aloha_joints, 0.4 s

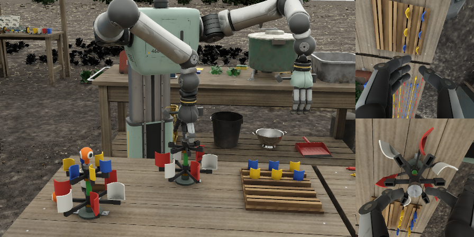R joints 108 9 -125 114 -54 5 20, 414 -30 1007, -1 -1 -100, -99 16 1, 40, tips 0 -30 129, 23 103 129, 0 28 130, -23 99 133. L joints 120 48 -127 93 -75 19 109, 558 356 1134, 0 0 -100, -92 39 0, 17, tips 0 18 145, 23 -16 147, 0 -17 147, -23 -16 146. Torso joints 873. Base. Camera 1661 -599 1550, -87 37 -31, 39 92 1
[2.099, 0.835, -2.210, 1.630, -1.314, 0.326, 1.896, 0.13, 0.000, 0.018, 0.145, 0.023, -0.016, 0.147, 0.000, -0.017, 0.147, -0.023, -0.016, 0.146, 1.891, 0.149, -2.174, 1.989, -0.951, 0.086, 0.355, 0.32, 0.000, -0.030, 0.129, 0.023, 0.103, 0.129, 0.000, 0.028, 0.130, -0.023, 0.099, 0.133, 0.873, 0.000, 0.000, 0.000]

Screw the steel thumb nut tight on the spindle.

[2.099, 0.835, -2.210, 1.630, -1.315, 0.326, 1.896, 0.13, 0.000, 0.018, 0.145, 0.023, -0.016, 0.146, 0.000, -0.017, 0.146, -0.023, -0.016, 0.146, 1.976, 0.090, -2.274, 2.009, -0.823, 0.120, -0.511, 0.32, 0.000, -0.030, 0.129, 0.023, 0.103, 0.129, 0.000, 0.028, 0.130, -0.023, 0.103, 0.128, 0.873, 0.000, 0.000, 0.000]
